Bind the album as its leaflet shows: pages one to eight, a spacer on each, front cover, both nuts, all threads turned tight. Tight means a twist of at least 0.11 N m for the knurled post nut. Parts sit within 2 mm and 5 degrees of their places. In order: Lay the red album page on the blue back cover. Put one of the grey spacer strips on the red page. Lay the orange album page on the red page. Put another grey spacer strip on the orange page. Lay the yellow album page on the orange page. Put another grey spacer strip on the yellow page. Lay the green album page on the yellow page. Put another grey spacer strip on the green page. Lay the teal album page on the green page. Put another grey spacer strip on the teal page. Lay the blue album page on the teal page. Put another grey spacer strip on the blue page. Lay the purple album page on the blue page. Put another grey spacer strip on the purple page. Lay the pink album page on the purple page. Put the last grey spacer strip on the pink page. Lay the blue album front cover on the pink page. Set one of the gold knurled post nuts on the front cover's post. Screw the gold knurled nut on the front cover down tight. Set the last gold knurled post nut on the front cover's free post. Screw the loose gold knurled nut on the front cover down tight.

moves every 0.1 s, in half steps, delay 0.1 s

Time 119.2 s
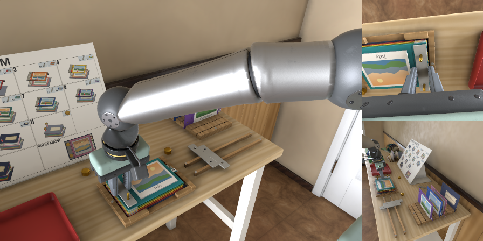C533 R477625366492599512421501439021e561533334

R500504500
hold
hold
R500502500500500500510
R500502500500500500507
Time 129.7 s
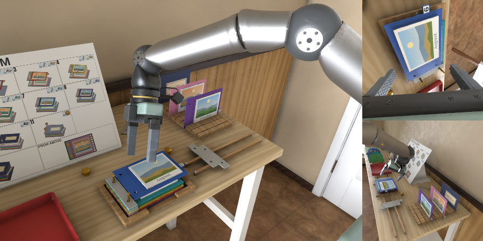C533 R485616383498588453552461424109e565533377

R500514479550488500500
R502514479548488501500
R501512481546488501500
R500508485538492501500
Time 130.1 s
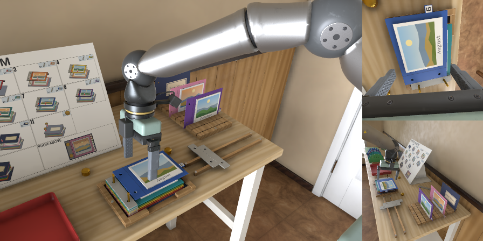C533 R485619379500599488559491420109e565526360

R500506487525494501500
R501502496513496500500
hold
hold
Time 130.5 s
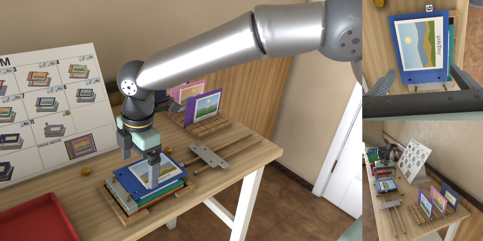C533 R486620378500600500562501421109e565525354

hold
R500514500499500498487
R502524499
R502524499
R502514499
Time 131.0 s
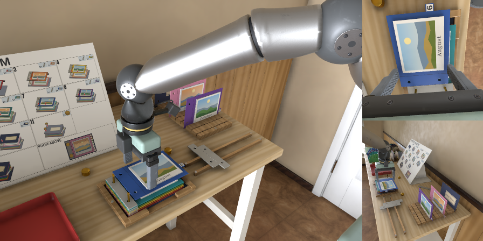C533 R486623377501600500562500421096e564526355

R500508500
hold
hold
R500500500500500500460
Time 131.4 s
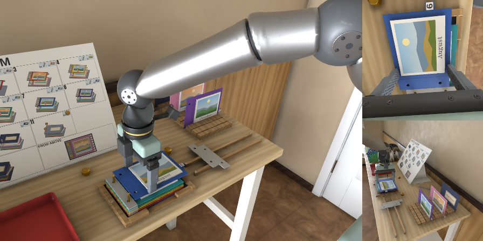C533 R486625377500600500562500421096e564527355

R500500500500500500460
R500500500500500500460
R500500500500500500490
R500498500500500500490
R500480500500500500490
R499460496
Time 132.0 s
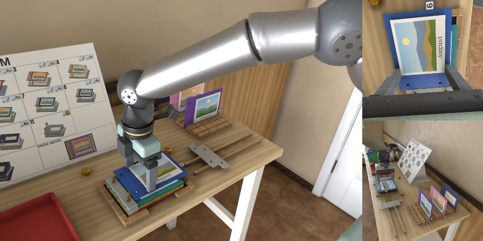C533 R486624377500600500562500421087e564526355

R493446483510502499500e509486468
R487448470518502497500
R488478466520502496500
R489508478516502497500
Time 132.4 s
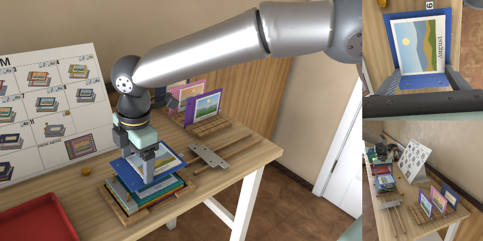C533 R484613373501600509561506421087e565524347

R494512487
R499502496
R500500500
hold
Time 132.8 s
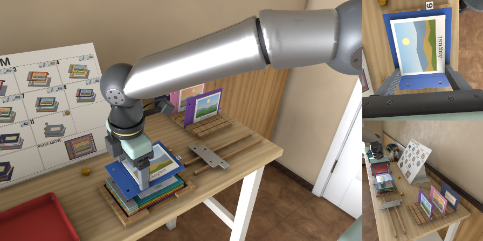C533 R483615371502599514560509421087e565526345

hold
hold
R500506500
R500512500502500499500
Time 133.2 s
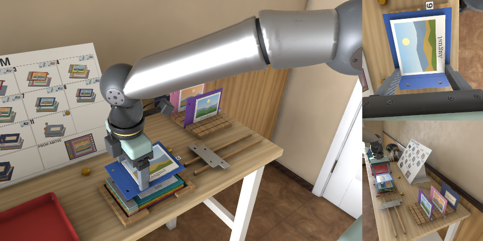C533 R483616371502599514561509421087e564526345

R500514500
R500512500
R500518500
R500514500
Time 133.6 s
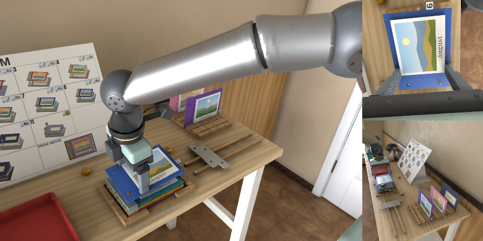C533 R483619371503599514561510421087e563527344

R500510500
R500510500
hold
hold
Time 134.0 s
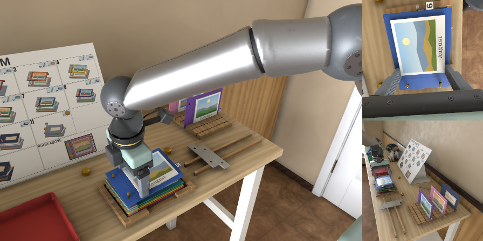C533 R483621371503599515561510421087e563528344

hold
R500504500492498500500
R500510500482498503500
R501516502480500504500
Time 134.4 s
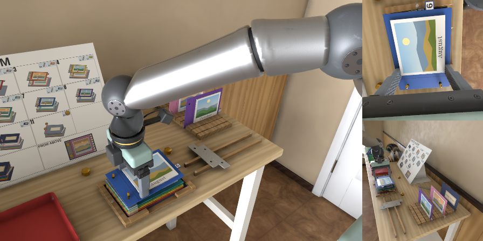C533 R483622371502600508561505421087e563528347

R501516502484500503500
R498512501
hold
hold
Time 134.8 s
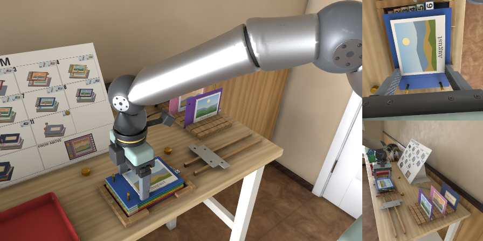C533 R483624371501600501561500421087e563528351

R500500500498500501500
hold
hold
R500500500500500500510
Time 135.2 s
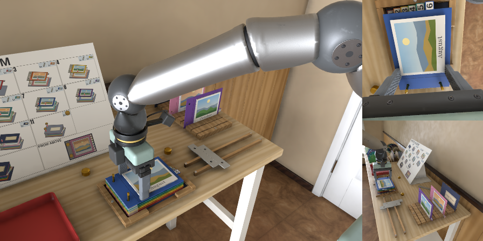C533 R483624371500600500561500421087e563528351

R500500500500500500507
hold
hold
R502496499
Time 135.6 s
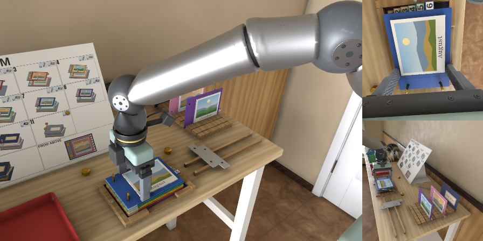C533 R483624371500600500561500421094e563528351

R503478503500504500500
R509458508500512500500
R531456528500536500500
R553466547500560500500
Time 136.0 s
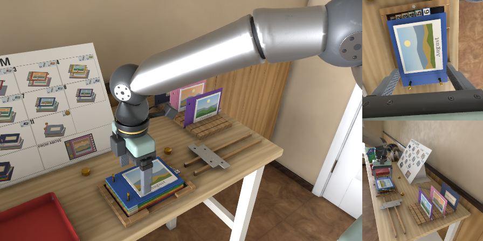C533 R486617374500600500550500413094e566523352

R565478558500572500500e534460496
R567488559500576500500
R567492559500578500500
R568492561500578500500
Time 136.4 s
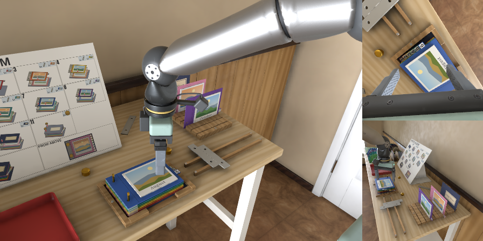C533 R501614387500600500494500400094e574515351

R565492560500576500500
R565494560499576498500
R567498558499576498500e516488497
R562504555500572500500
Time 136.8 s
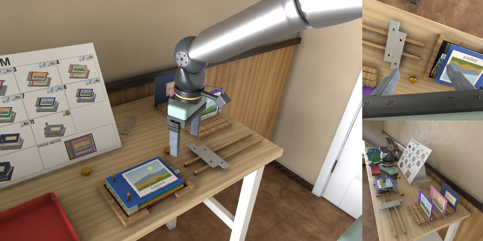C533 R516613400500600500439500421094e579510352

R542520538502550499500
R523534522501526498500
R509526508500510500500
hold
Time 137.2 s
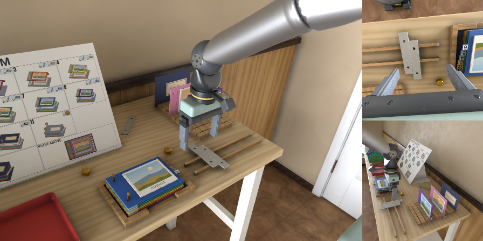C533 R522618406500600500421500439094e578511353

hold
hold
hold
hold
R500518500500500500460
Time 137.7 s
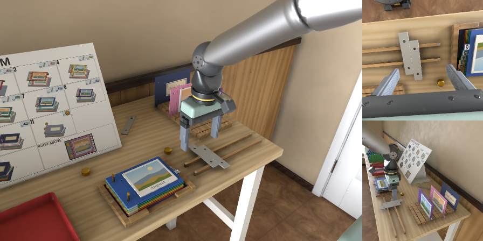C533 R522618406500600500421500439094e579511353

R500536500500500500460
R500546500499500498460
R502548499500500500478
R502538499
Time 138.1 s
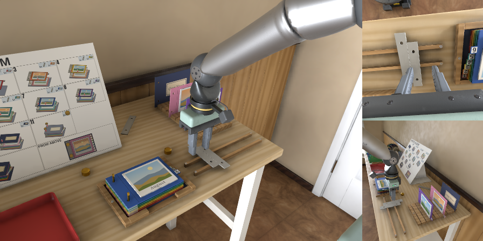C533 R522627406500600500421500439032e575515355

R500522500
R498510501
R498504499
R494504495
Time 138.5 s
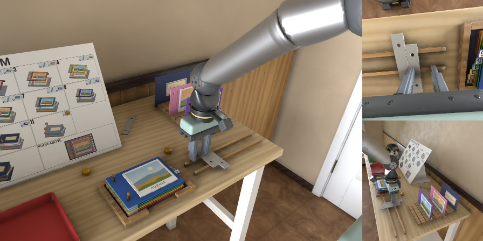C533 R522630406500600500421500439032e573516355

R489504491
R486504487
R486504487
R486504489
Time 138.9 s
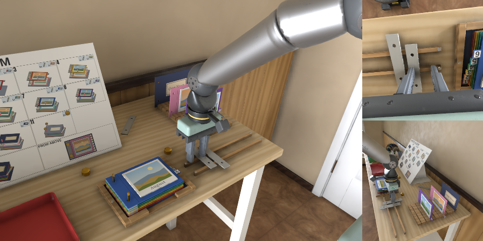C533 R520630404500600500421500439032e573517354

R489504491
R492504494
R497502497
R502498501
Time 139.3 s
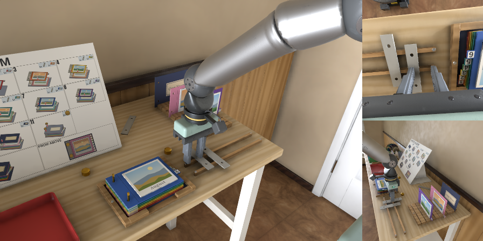C533 R519630403500600500421500439032e572517353

R507492504
R514490511500500500500
R517494514
R511498509
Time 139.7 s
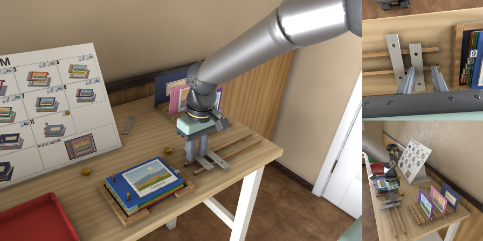C533 R521628405500600500421500439032e574516355

hold
hold
R502504501500500500497
R503508503500500500497
R501510502
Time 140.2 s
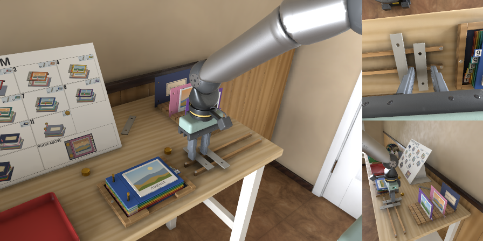C533 R522629405500600500421500439029e574516355

R500508500
R500506500
hold
hold
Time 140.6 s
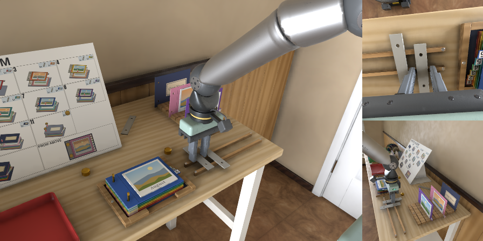C533 R522630405500600500421500439029e573516355

hold
R500500500500500500496
hold
R500500500500500500496
hold
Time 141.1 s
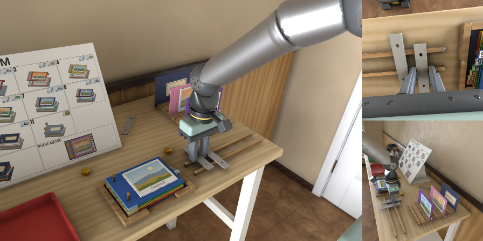C533 R522630405500600500421500439022e573516355

R500500500500500500496
hold
R500490500500500500496
R500472500500500500505e507490490
R490454493
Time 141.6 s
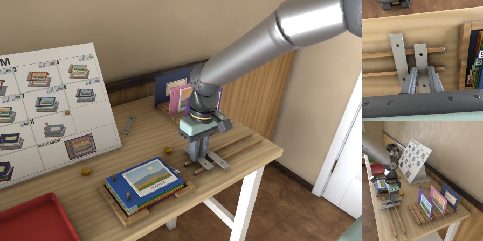C533 R522629405500600500421500439021e574515354

R472442477502500499500
R457450460
R441472447504500499500
R431490441504500499500
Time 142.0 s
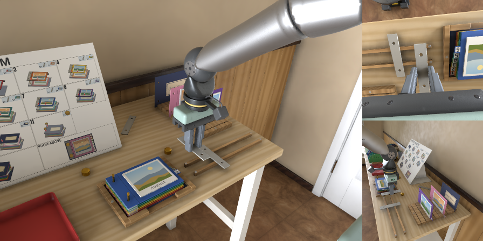C533 R515618399500600501421501439021e575514348

R430494437504500499500
R430494439504500501500e475530464
R430494437e473534464
R430496437502500501500
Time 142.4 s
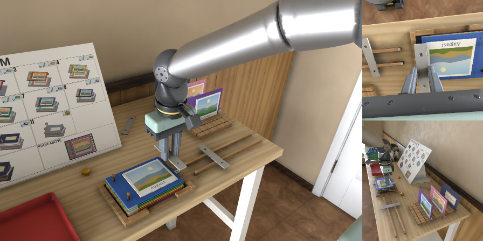C533 R499616385501600505421504439021e569521341

R430494439504500501500
R430494439504500499500
R432494439504500499500
R444502452
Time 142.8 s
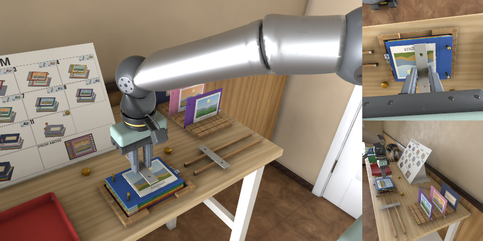C533 R483615372502600508421506439021e562530336

R466514470
R484516488
R494508495
hold
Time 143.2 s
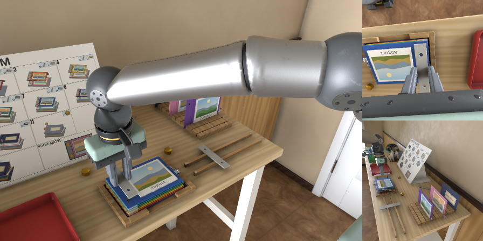C533 R477617366502600508421506439021e559535335

hold
R500506500
R500514500
R500518500
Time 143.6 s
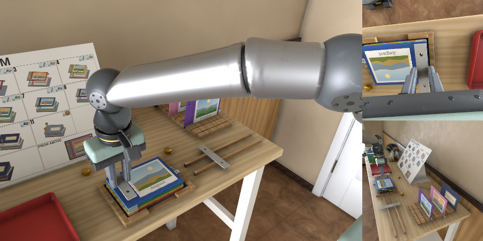C533 R477619366502600508421506439021e559536335

R500516500
R500514500
R500512500
R500512500
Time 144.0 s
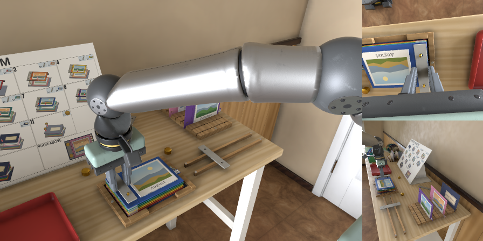C533 R477620366501600508421506439021e559536335

hold
hold
R500506500504500501500
R500500500507500502500
R500492500507500502500
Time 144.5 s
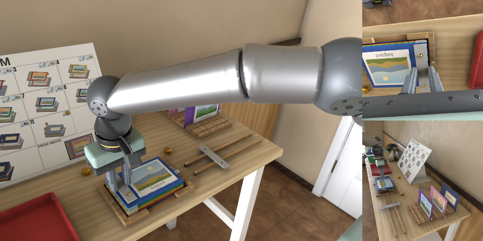C533 R477620366501599511421507439021e559536334

R500486500507500502500
R500484500
R501486502504500501500
hold
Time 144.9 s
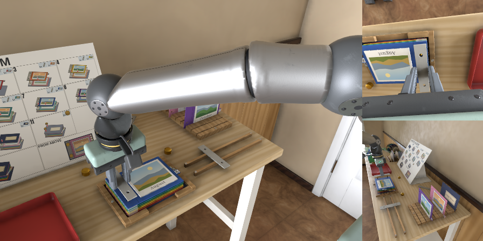C533 R477617366500599515421509440021e560535332

hold
hold
R500506500
R500514500
R500516500
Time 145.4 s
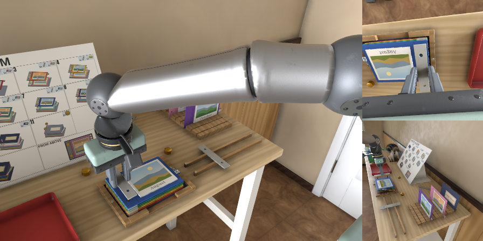C533 R477619366500599515421509440021e560535332

R500516500
R500514500
R502512499
R502506499
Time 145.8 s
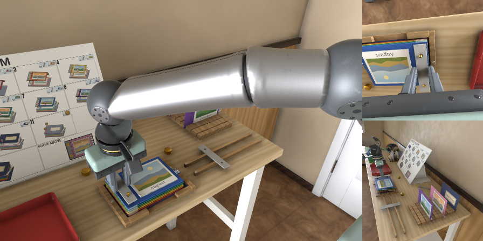C533 R477621366500599515421509440021e559536332

R500502500
hold
hold
R500502500494500502500
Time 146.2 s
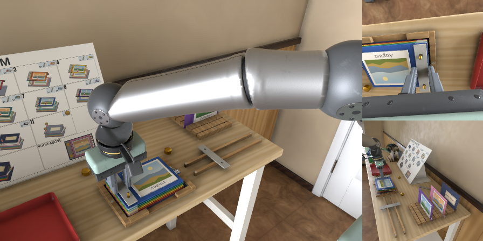C533 R477622366500599515421509440021e559536332

R500506500490500501500
R500510500488500501500
R500514500490500501500e496504509
hold
